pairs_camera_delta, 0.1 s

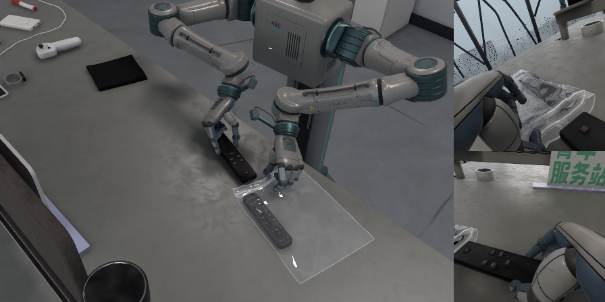R -4 -12 1274, 28 93 22, -86 34 -37, 18, tips 20 20 122, 17 73 123, 7 32 70, -8 29 64, -17 31 56. L 113 91 1185, -30 88 36, -23 -44 87, 22, tips 16 -19 106, 17 -77 105, 6 -36 87, -8 -31 78, -18 -32 71. Camera 908, 2 -72 -70

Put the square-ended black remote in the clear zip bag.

R: position x=+4 y=+2 z=-3 rotation rx=-0.1 ry=+0.0 rz=+0.0 grip=-15 thumb thumb_x=+1 thumb_y=+36 thumb_z=-14 index index_x=+3 index_y=-37 index_z=-12 middle middle_x=+0 middle_y=+0 middle_z=+0 ring ring_x=+0 ring_y=-1 ring_z=-2 little little_x=+0 little_y=+0 little_z=+1 | L: position x=+0 y=-1 z=-1 grip=+1 thumb thumb_x=+0 thumb_y=+1 thumb_z=+0 index index_x=+0 index_y=+0 index_z=+0 middle middle_x=+0 middle_y=+0 middle_z=-1 ring ring_x=+0 ring_y=+0 ring_z=+0 little little_x=+1 little_y=+0 little_z=+0
